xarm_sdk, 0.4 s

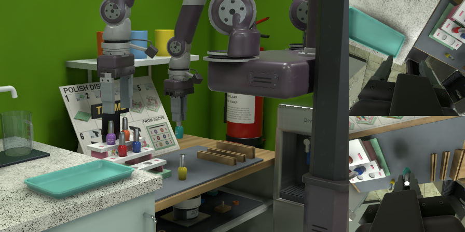R 424 -46 172, 0 -1 -100, 2 -100 1, 18. L 278 349 277, 0 0 -100, 30 -96 0, 73. Base. Camera -646 1193 493, 65 -74 -19, -75 -66 0
right.set_servo_cartesian([423.9, -45.7, 171.7, 179.6, -0.2, 1.2])
right.set_gripper_position(163)
left.set_servo_cartesian([278.2, 348.6, 276.6, 179.8, 0.1, 17.2])
left.set_gripper_position(661)
base.move(0.0, 0.0, 0.0)

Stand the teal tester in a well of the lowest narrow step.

right.set_servo_cartesian([404.0, 66.4, 184.5, 179.9, 0.3, 1.5])
right.set_gripper_position(80)
left.set_servo_cartesian([278.2, 348.9, 276.7, 179.8, 0.1, 17.2])
base.move(-0.1, 0.1, 0.0)
